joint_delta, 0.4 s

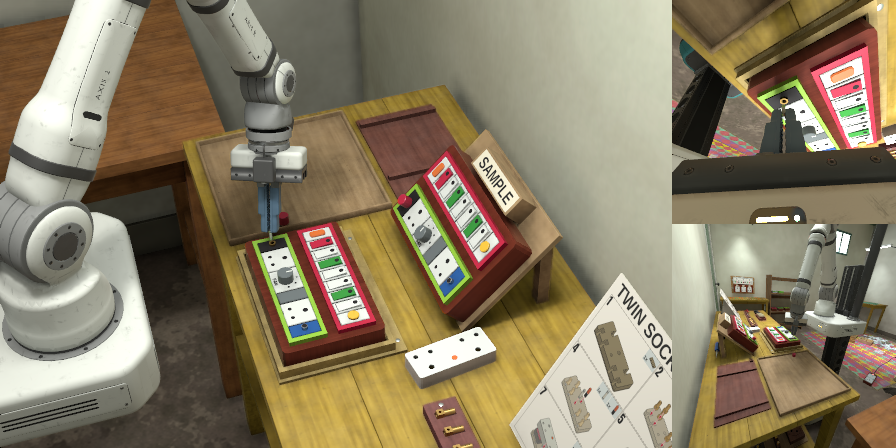R joints -33 33 123 -18 45 -17, 386 155 93, -16 -37 -91, 91 -41 0, 3. Torso joints 537. Base. Camera 177 -1162 1225, 18 74 -65, 96 -28 -6

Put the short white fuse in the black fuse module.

R501509498497493502502 B500500500
